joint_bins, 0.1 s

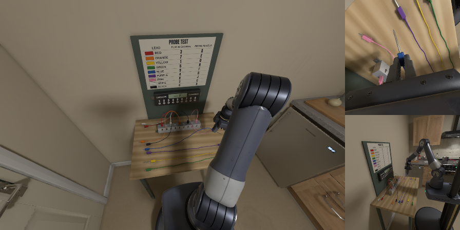R joints 33 39 88 13 58 66, 453 -202 996, 4 20 -98, -96 28 2, 12. Torso joints 581. Base. Head -8 45. Camera 21 141 1609, 70 -10 -71, -14 -99 0

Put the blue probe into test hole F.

132 124 131 153 134 128 0 128 128 128 128 128 128
